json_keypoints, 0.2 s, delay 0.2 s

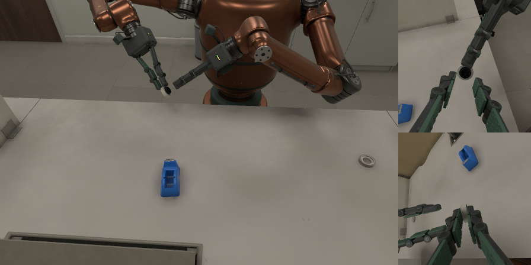R 496 -309 914, 60 49 -63, 6 -81 -58, 12. L 510 -231 930, 6 -80 -59, -90 21 -37, 36. Camera 1215 -127 1405, -70 -5 -71, -6 100 -1
{"right": {"points": [424.5, -367.8, 990.2, 495.3, -295.8, 923.6, 497.1, -321.4, 905.2]}, "left": {"points": [503.2, -134.8, 1001.3, 484.7, -225.4, 919.9, 535.2, -237.2, 940.8]}}

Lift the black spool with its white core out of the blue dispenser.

{"right": {"points": [424.3, -367.5, 990.4, 495.3, -297.5, 922.3, 496.8, -319.2, 906.8]}, "left": {"points": [502.9, -139.5, 996.7, 483.8, -231.0, 916.3, 534.2, -242.9, 937.4]}}
